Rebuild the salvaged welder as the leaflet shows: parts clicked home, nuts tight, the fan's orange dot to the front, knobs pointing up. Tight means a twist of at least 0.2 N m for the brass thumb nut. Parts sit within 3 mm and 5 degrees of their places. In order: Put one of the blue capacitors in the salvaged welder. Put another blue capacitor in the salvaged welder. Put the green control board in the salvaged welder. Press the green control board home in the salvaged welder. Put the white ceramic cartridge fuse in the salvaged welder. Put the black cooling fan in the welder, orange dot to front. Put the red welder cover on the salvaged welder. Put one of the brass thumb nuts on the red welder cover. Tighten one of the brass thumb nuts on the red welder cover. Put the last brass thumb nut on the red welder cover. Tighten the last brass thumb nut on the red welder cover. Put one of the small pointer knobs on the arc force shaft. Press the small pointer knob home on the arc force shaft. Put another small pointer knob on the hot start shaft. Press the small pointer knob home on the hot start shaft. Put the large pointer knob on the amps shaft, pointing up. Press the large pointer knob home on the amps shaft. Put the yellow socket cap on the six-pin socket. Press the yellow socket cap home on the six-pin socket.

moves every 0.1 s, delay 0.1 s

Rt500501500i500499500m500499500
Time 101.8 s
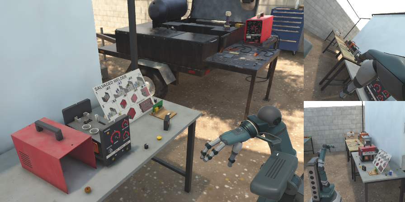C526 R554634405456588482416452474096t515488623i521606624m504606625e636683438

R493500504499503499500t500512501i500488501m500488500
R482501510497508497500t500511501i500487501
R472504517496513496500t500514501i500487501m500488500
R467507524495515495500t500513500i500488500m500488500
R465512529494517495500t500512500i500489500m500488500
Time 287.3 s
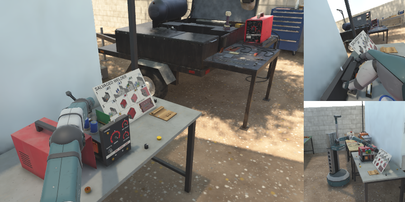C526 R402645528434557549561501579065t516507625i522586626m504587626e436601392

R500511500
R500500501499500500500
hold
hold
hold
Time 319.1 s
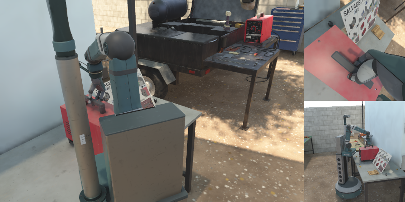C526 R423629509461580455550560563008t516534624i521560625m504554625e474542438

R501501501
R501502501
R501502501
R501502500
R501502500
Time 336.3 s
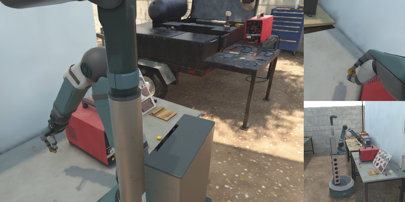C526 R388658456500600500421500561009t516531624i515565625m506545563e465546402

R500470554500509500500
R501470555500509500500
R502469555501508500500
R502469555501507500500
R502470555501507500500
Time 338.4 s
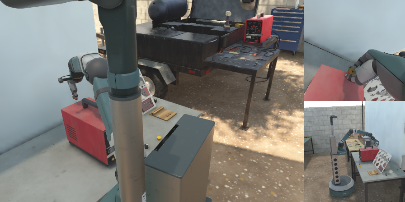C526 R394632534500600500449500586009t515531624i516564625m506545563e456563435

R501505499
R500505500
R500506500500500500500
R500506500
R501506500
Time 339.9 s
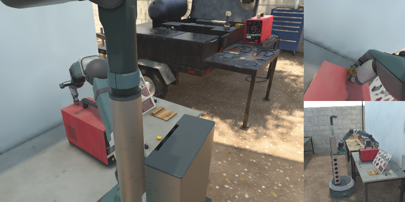C526 R394639533499600501450499586009t515531624i516564625m506545563e456564436

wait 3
Rt503515495i502485495
Rt503514496
Rt501507498i500493498
Rt499500500i500501500
Rt499497500i500502500
Rt500496500i501504500
hold
Ri500502500
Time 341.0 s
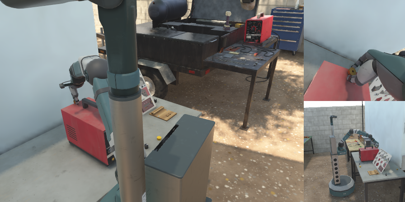C526 R394639533499600501450499586013t515528624i516567625m506545563e456564436

Rt500498500i499500500m500499505
Ri499500500m500499506
R496500497499499500500m500500506
R489499493499498499500m500500503
R489499490499497499500m500500502
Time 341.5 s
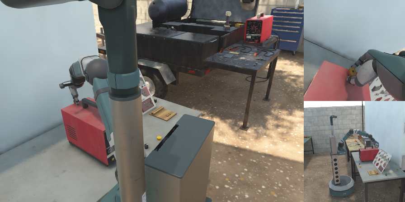C526 R394639533500600500449500586017t515525624i515569625m506544568e455564436

R498500489m500500502
R512500497500501500500m500500502
R525500509500505500500m500500502
R521500519500505500500m500500502
R507500522i499493499m500500503
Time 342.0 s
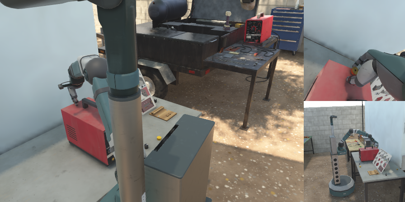C526 R394639530500600500448500586019t515525624i516573626m506544571e456562435

R487499512500499500500m500500502
R473501495500496500500i500499500m500500502
R480500483500496500500
R495499478t505504500
R514500488500501500500
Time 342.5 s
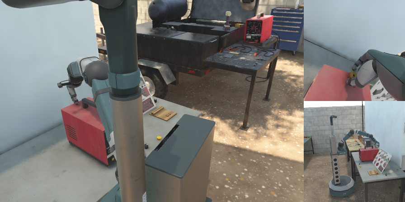C526 R391639533500600499448501585019t513522624i515569625m506544574e454566437

R527499505500504500500
R521500518500504500500
R507501522
R487500511500499500500t500499500
R473501495500496500500
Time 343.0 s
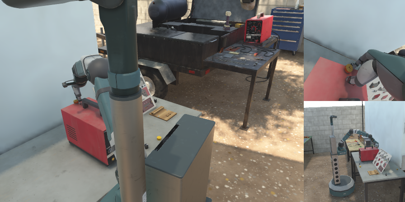C526 R398639536500600500451500587017t516525624i515570625m506544574e456564438

R480500483500496500500
R495499479t503504500
R514499488500501500500
R527499505500504500500
R521501517500505500500
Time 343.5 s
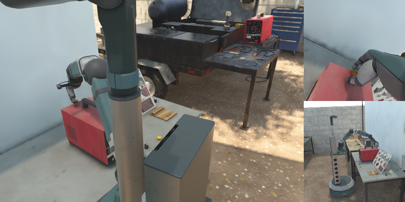C526 R393639530500600500448500585018t515524625i515570626m506544574e456563435

R507501522
R487500512500499500500
R473501495500496500500
R480500483500496500500
R495499478
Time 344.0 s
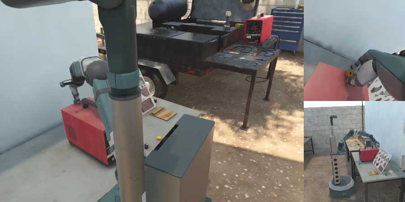C526 R393639535500600499449501586021t511521625i515569625m506544574e454566438

R514500488500501500500
R527499505500504500500
R521500518500504500500
R507501522
R487500512500499500500
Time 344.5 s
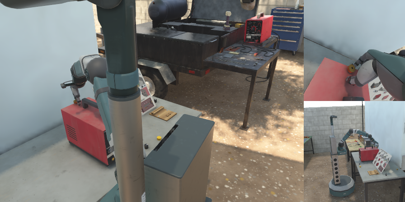C526 R398639533500600500451500587019t515524625i515572626m506544574e457563436

R473501495500496500500
R480500483500496500500
R496499478
R514499488500501500500
R527499505500504500500
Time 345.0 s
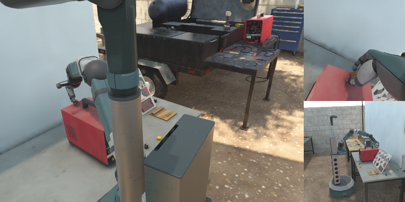C526 R391639531500600499448501585018t515524625i515569625m506544574e454564436

R521501518500504500500
R507501522
R487499512500499500500
R473500495500496500500
R480500482500496500500
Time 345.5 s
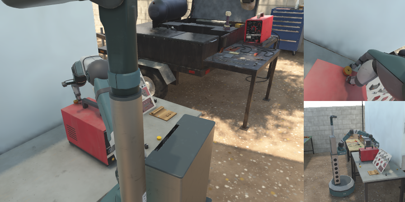C526 R397639537500600500451501587018t515524625i515570625m506544574e455566439

R495500478
R514500489500501500500
R527499505500504500500
R521500517500505500500
R507501522
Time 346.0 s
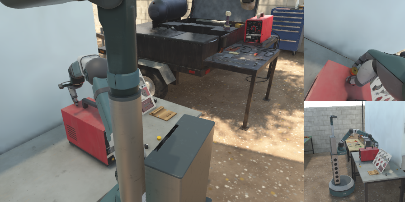C526 R396639531500600500449500586020t515524625i515575626m506544574e456562435

R487500512500499500500
R473501495500496500500
R480500482500495500500
R495499478
R514500489500501500500
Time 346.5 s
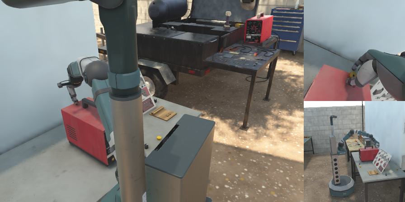C526 R391639533500600500448501585020t514522625i515569625m506544574e454566437

R527499505500505500500
R521500517500505500500
R507501522
R487500512500499500500
R473501495500496500500
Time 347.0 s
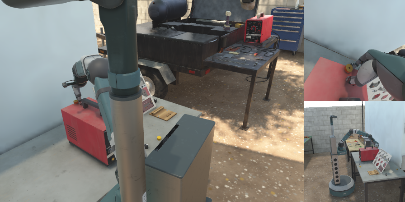C526 R398639536500600500452500588018t515524625i515570625m506544574e456564437

R476499488500496500500
R487499493
R496500499500499500500t503504499
Rt501501500
hold
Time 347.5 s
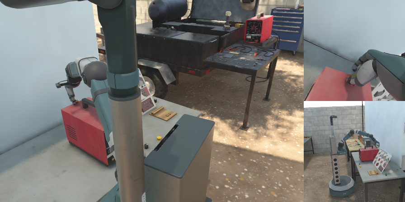C526 R390639534500600499448501585018t515524625i515569625m506544574e453566438

R503500494
R508499486
R517498490501501500500
R526499504501504500500
R521501518500505500500
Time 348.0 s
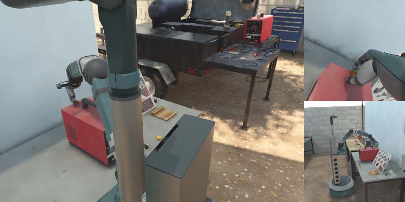C526 R392638530500600500447500585017t516524625i515569625m506544574e456563435

R507501522
R487500512500499500500
R473501495500496500500
R480500483500496500500
R495500479
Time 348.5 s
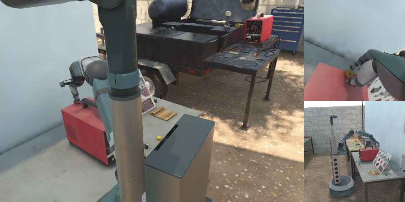C526 R393639535500600500449500586022t512520625i515569625m506544574e454566438

R514500488500501500500
R527499505500504500500
R521500517500504500500
R507500522
R487499512500499500500
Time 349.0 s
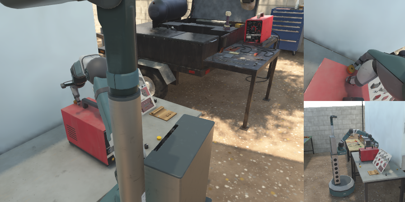C526 R397639533500600500451500587019t515524625i515572626m506544574e457563436

R473501495500496500500
R479500483500496500500
R495500478
R514500488500501500500
R527499505500504500500
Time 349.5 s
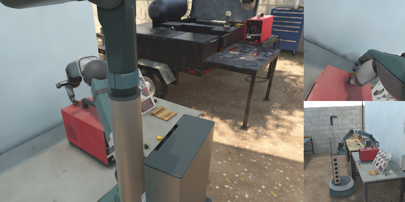C526 R391639531500600500447500585018t515524625i515569625m506544574e454564436

R521500518500504500500
R507501522
R487500512500499500500
R473501495500496500500
R480500483500496500500
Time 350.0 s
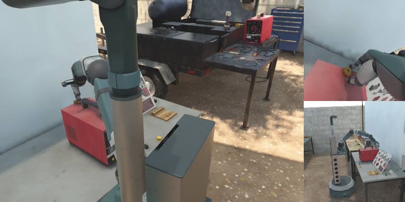C526 R397638537500600500451500587018t515524625i515570625m506544574e455566438

R495499478t504505499
R514500488500501500500
R527499505500504500500
R521500518500505500500
R507501522t500499500
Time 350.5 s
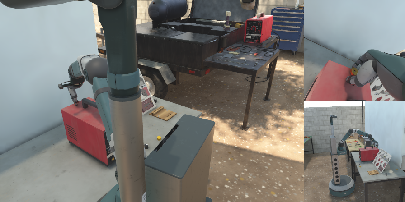C526 R395638531500600500449500586020t515525624i516575626m506544574e456562435

R487500512500499500500
R473501495500496500500
R479500483500496500500
R495499478t504505500
R514500488501501500500
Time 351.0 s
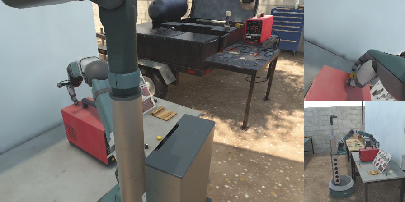C526 R391639533500600500448500585020t514522624i515569625m506544574e454566437

R527499505501504500500t500501500
R521500518500504500500
R507501522
R487500511500499500500
R473500495500496500500
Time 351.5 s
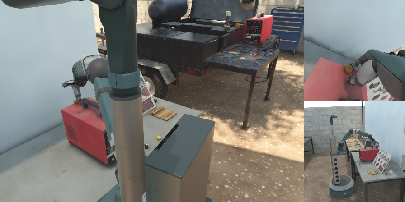C526 R397638536500600501451499587018t515524624i515570625m506544574e456564437

R479499483500496500500
R495500479t504505500
R514500488500501500500
R527499505500504500500t501501500
R521500517500504500500
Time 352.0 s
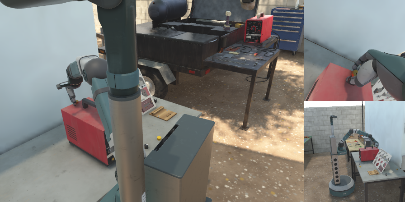C526 R392639530500600500447500585018t515524624i515569625m506544574e456562434

R507501522
R487500512500499500500
R473501495500496500500
R480500483500496500500
R496499479
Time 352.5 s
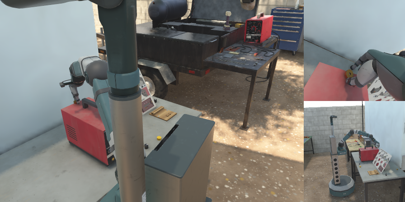C526 R394639536500600500450500586020t513521625i515569625m506544574e454566438

R514500489500501500500
R527499505500504500500t500501500
R521500517500505500500
R506501521
R486500512500499500500
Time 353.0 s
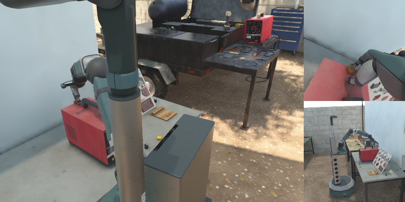C526 R398639534500600500451500587018t515524624i515571626m506544574e457563436

R473501495500496500500
R480499483500496500500
R495499478t504505500
R514500488500501500500
R527499505500504500500
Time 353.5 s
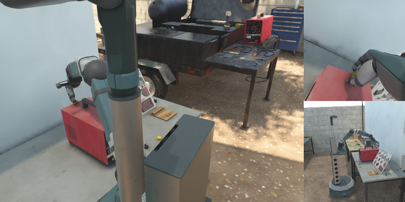C526 R391639531500600500448500585018t515524625i515569625m506544574e454564436

R524500512500504500500
R518501509
R507499502500501500500i500495499
Ri500499500
hold
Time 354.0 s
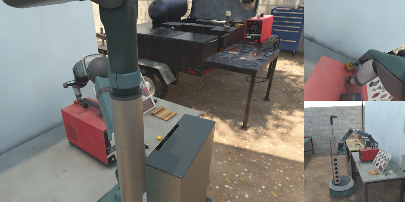C526 R399638533500600500451499587017t515525625i515569625m506544574e458562435

hold
R495500509
R488501516
R478502507499497500500
R473500490500495500500
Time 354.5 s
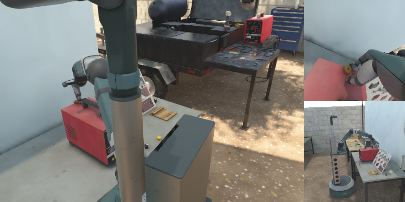C526 R397638537500600500451500587017t515525625i515569626m506544574e456565438

R484499478
R501499479t507505500
R520500495500503500500t502502499
R527499511500505500500
R516501520
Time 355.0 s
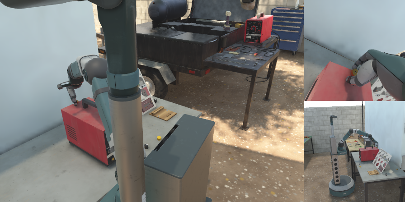C526 R394638530500600500449499586018t515525625i516571626m506544574e456562435

R500500520i499495499
R480500506500498500500
R473501491500496500500
R488500487
R504500492500500500500t507506500
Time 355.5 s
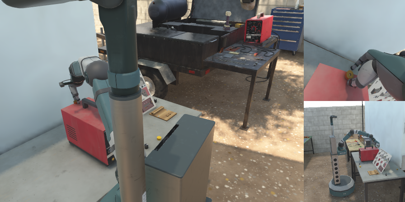C526 R393639536500600500450500586020t508521624i515569625m506544574e454566438

R510500497
Rt500501500
hold
hold
hold
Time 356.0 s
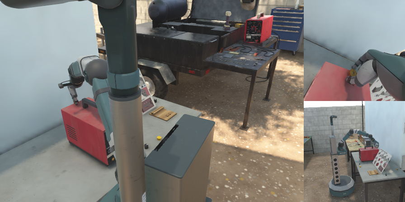C526 R393639533500600500449500586017t516525624i515569625m506544574e455564436

hold
R500499500
hold
R501499501
hold
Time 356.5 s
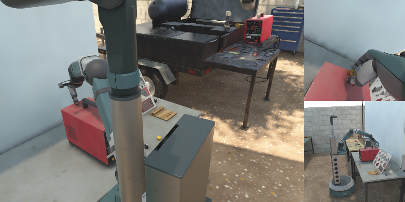C526 R393639533500600500449500586017t515525624i515569625m506544574e455564436

hold
hold
R500501500502496497500t500499500i500501500
R501501500504491494500
R501501500506488493500
R500501499506487493500
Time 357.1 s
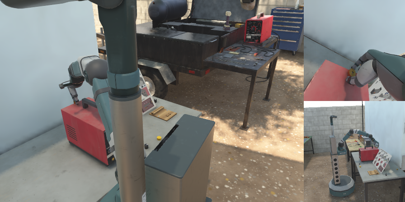C526 R394639533504600503443500582018t515524624i515570625m506544574e455564437

R500501499506488493500
R499500499506489494500
R499500499506489494500
R499501498506489494500
R499501498507489494500
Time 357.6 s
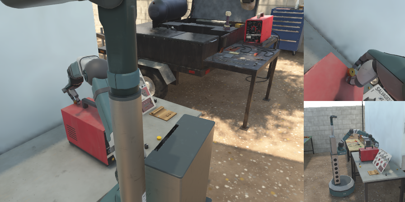C526 R394639534513598515428499570018t515524624i515570625m506544574e455563435

R499500498507489494500
R499500498507490495500
R500500499506492496500
hold
R500500500501499499500
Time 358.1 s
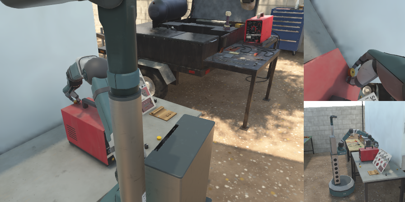C526 R394639533519593531415500553018t515524624i515570625m506544574e455562433

hold
Rt500504500i500495500
R500500500500500500500
Rt500504500i500495500
Rt500504500
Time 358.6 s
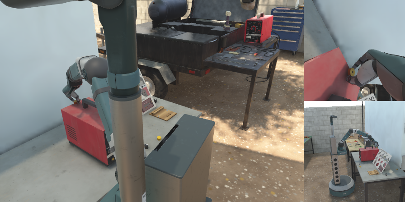C526 R394639533519593532415500552014t515527624i515567625m506544574e455562433

Ri501500500
Rt500504499i501494498m500500499
Rt501508498i502489497m500500497
Rt501512496i502484495
R500500500499501501500t501513496i502485496m500500497
R500499500497504502500t501513496i502485496m500500497
R500499500495507503500t501515496i502484495m500500497
R500499501494508504500t502517495i503482494m500500497
